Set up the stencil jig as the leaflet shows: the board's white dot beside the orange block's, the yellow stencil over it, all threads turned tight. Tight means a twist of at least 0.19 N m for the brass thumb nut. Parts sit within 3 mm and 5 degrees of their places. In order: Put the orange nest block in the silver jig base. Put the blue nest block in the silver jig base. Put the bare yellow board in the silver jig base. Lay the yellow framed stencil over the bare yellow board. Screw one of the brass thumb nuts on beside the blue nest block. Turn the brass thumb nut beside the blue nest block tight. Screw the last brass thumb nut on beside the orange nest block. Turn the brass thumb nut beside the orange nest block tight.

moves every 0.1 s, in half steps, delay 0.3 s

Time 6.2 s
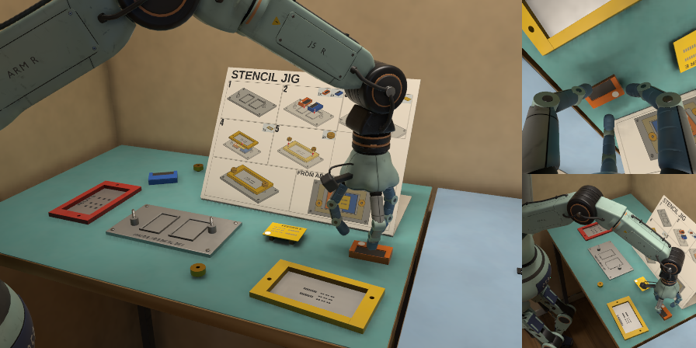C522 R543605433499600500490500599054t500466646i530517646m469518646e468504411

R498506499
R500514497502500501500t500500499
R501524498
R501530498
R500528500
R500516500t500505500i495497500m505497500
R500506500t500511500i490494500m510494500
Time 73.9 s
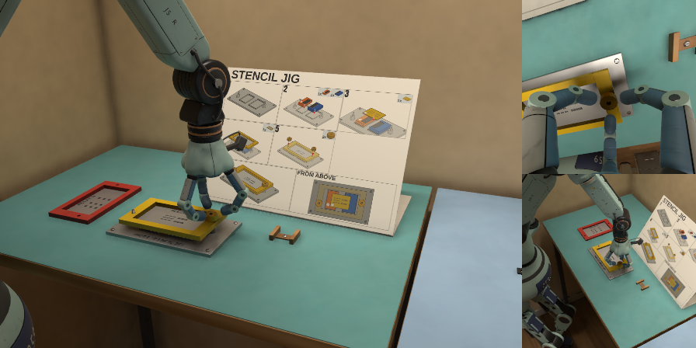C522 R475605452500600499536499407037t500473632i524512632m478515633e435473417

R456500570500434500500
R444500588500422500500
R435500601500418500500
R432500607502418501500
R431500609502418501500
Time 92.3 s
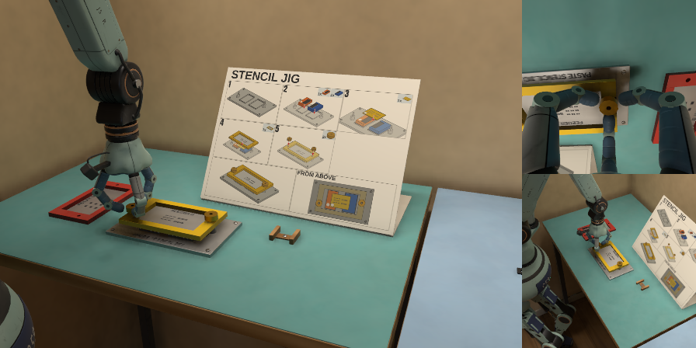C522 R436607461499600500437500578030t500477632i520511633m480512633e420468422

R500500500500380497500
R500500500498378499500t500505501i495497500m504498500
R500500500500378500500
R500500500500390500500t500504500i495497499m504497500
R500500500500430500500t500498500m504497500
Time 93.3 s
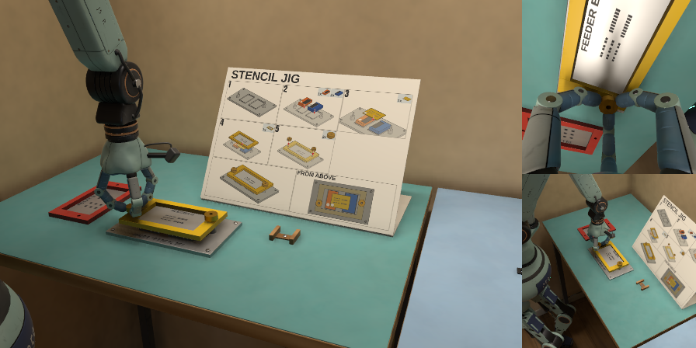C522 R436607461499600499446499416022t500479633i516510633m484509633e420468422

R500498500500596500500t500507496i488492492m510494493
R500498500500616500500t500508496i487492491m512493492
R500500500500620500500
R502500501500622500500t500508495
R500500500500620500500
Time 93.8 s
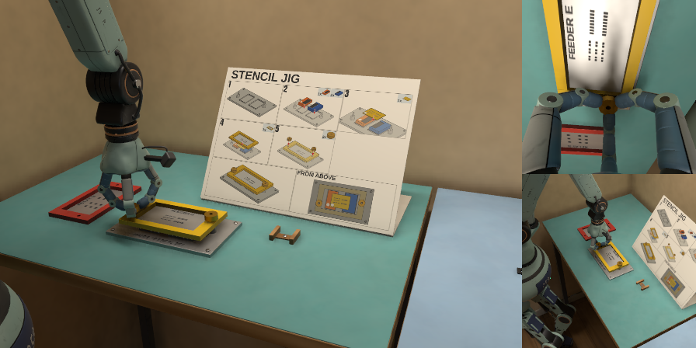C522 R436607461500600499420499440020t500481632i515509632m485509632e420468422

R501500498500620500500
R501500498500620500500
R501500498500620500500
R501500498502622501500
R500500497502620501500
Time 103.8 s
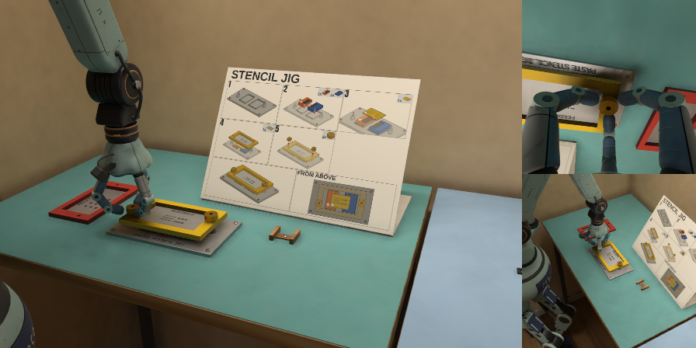C522 R436607461500600499414500551031t500476632i520512633m480512632e420468422

R500500500500380500500t500506500i495497500m504497500
R500500500500378500500
R500500500501388498500t500505500i495497500m504497500
R500500500501432498500t500499500m504498500
R500500500500474500500t500500499i497498498m502499499
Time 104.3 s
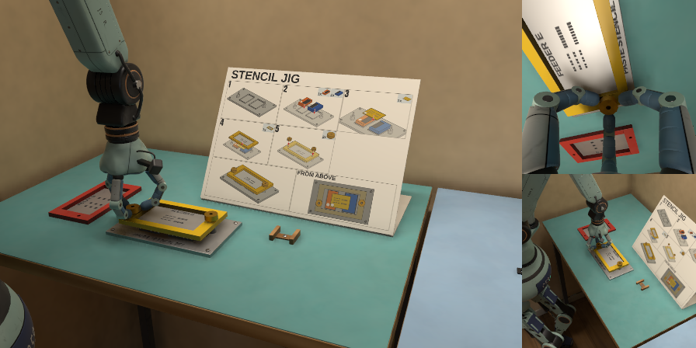C522 R436607461499600499411499455028t500478632i519511633m481511633e420468422

Rt500505496i493495494m507496495
Rt500509495i488492491m511494492
R500500500500508500500t500510494i487491490m513493491
R500500500500548500500t500506497i492494494m508496495
R500498500500594500500
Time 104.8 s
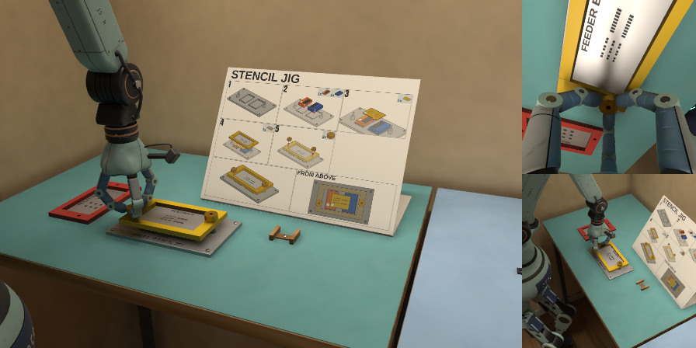C522 R436607461500600499447499415021t500481632i515510633m484509632e420468422

R500498500500616500500i491494494m508494495
R500500500500620500500t500507496i490493493m509493493
R500500500500618500500t500508495i488493492m511493492
R500500500500622500500t500509495
R501500498499622502500i488492492m511492492
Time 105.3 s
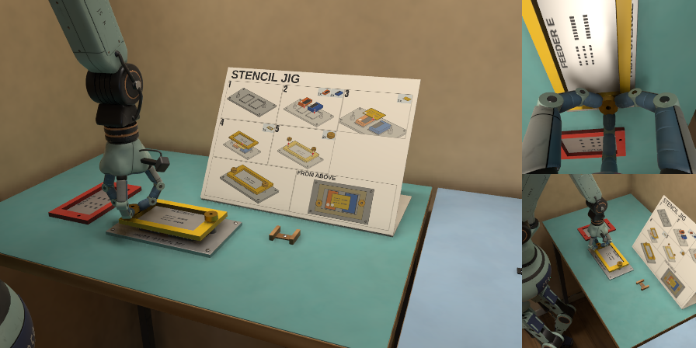C522 R436608461500600500409499458020t500482632i515509632m485509632e420468422

R501500498499620502500
R501500498500618500500
R500500497500618500500
R500500497502620501500
R500500497502616501500
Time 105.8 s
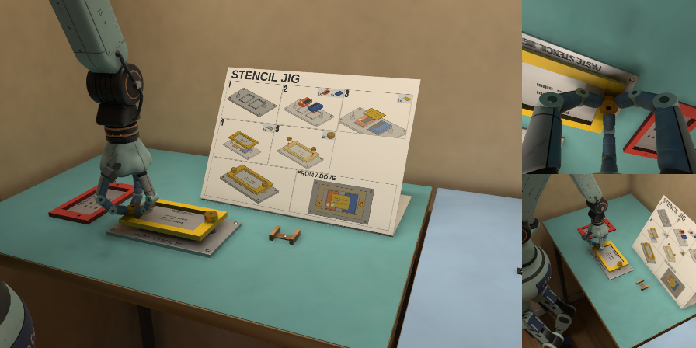C522 R436608461500600499422500563019t500482632i515509632m485509632e420469423

R500500497499602502500
R498500499499586502500
R498500499500578500500
R498500499500574500500
R498500499500574500500
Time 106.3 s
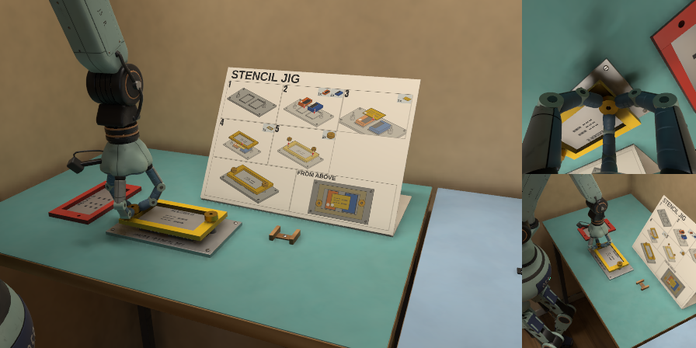C522 R436608461500600499516501599019t500482632i515509632m485509632e420469423

R498500499500574500500
R498500499502574501500
R498500499502576501500
R498500499500576500500
R498500499500574500500
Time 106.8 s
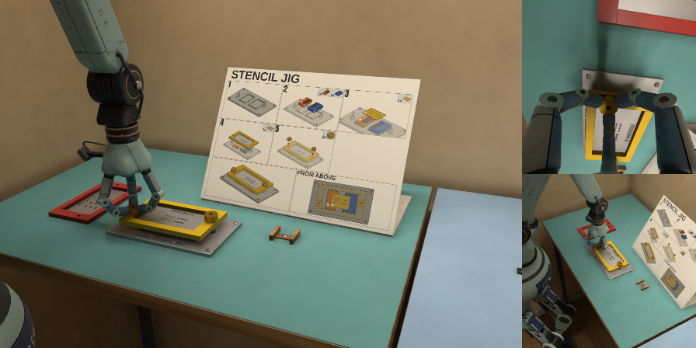C522 R436608461500600499576501564019t500482632i514509632m485509632e420469423

R497500500500576500500i488492491m511490491
R497500500500576500500
R497500500500574500500
R499500502500574500500
R499500502500576500500t500508495m508489492
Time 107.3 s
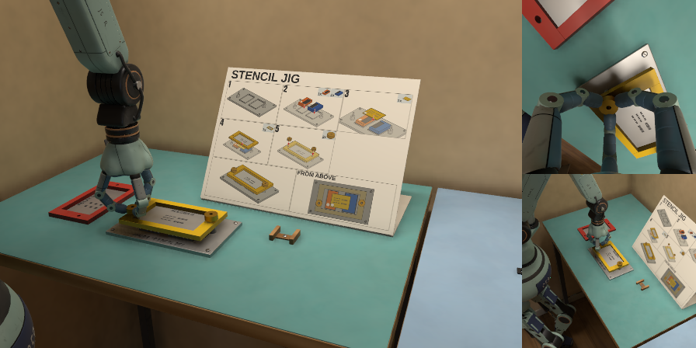C522 R436608461500600499600500500019t500482632i515508632m486510632e420469423

R499500504500574500500
R500500503500556500500i484495490m507488492
R500500503501538498500
R499498502501528498500i484499491
R500498500500526500500
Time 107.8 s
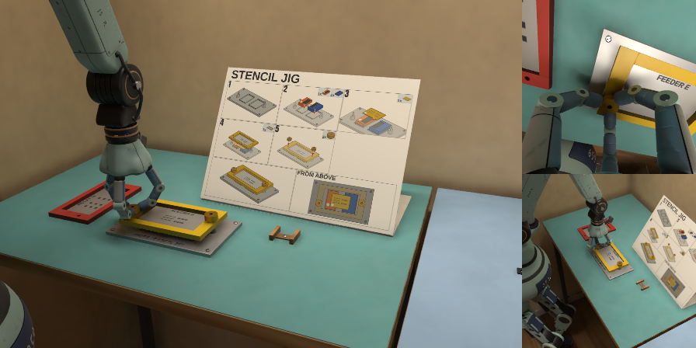C522 R436608461499600499578500437020t500482632i518505632m487509631e420469423

R500498500500524500500i484501491m508487491
R500498500500524500500
R500498500500526500500i483503491m507485491
R500498500501526498500
R500500500500494500500i482505491m506483491
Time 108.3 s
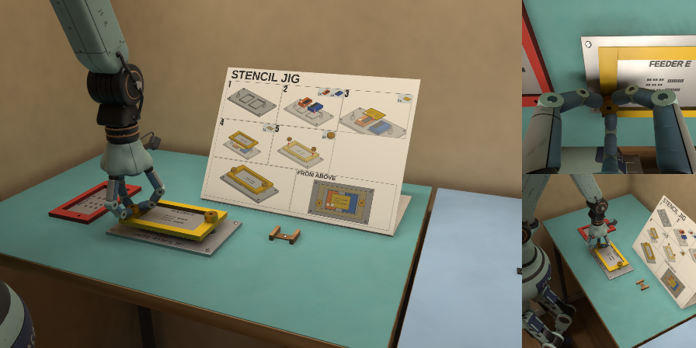C522 R436608461499600499557500418019t500482632i517502632m486511631e420469423

hold
Ri482506491m507483491
hold
hold
R498498499t500505497i489500494m506488494
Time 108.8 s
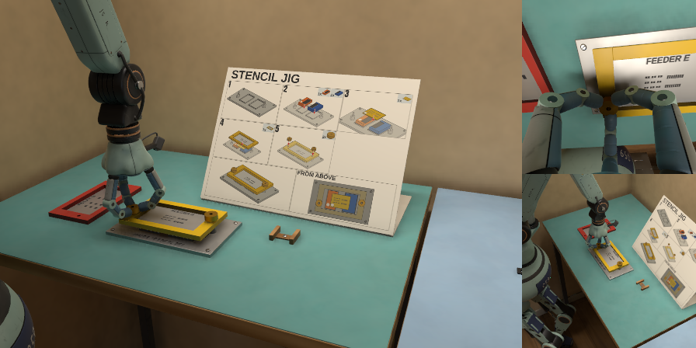C522 R437608461499600498552499415019t500482631i516504632m485511632e421469423

Rt500502499i496501499m502496499
R498494499t500499500i501500500m499501500
R498492499t500496500i502502500m497502500
R498486499t500494500i505504499m495503500
R500478497t500499500i501504499m498500500
R496456492t500493501i507508500m492503500
R492436484t500495500i504506500m495501500
R484422462t500490504i512510507m487506507
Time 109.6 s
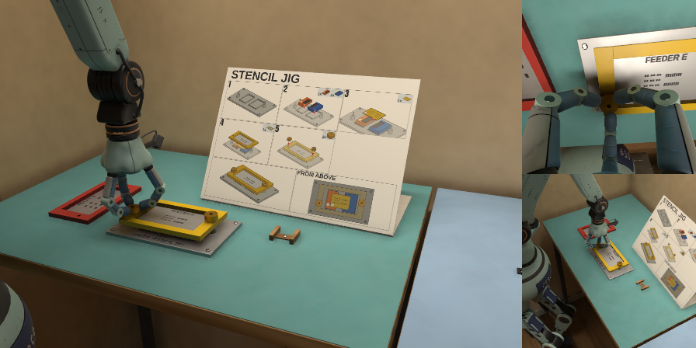C522 R436606461499600499552499414026t500478632i519505632m483513632e420468422

R476420443t500495503i503504500m496501500
R473424436t500492506i511508511m488506511
R474434442t500489510
R484458462
R492482484t500495505m498501503
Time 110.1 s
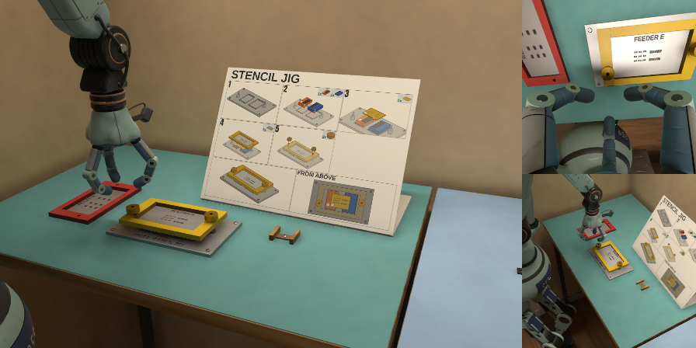C522 R433589454499600499552500414049t500469635i529516636m472517636e410460403

R498496496t500498502
Rt500499500
hold
hold
hold
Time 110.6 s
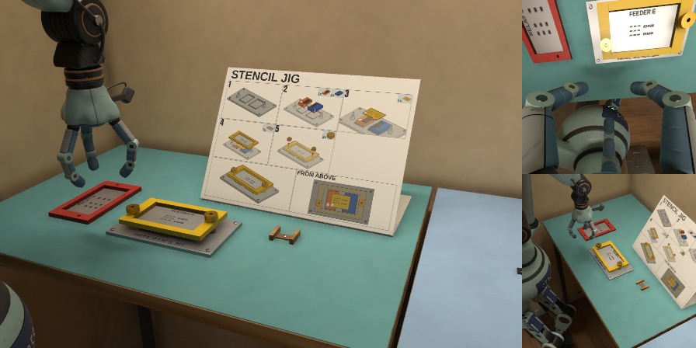C522 R429579445499600499552499414069t500458646i537521645m463522645e401457389

hold
hold
hold
hold
hold
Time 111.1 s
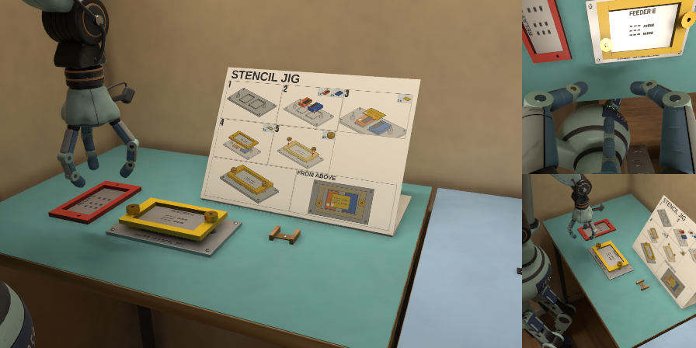C522 R429579445499600499552499414070t500457645i537521645m463521646e401457389

hold
hold
hold
hold
hold
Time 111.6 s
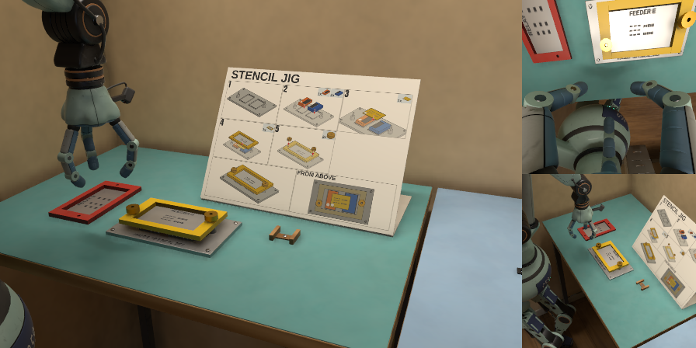C522 R429579445499600499552499414070t500457645i537521645m463521646e401457389

done
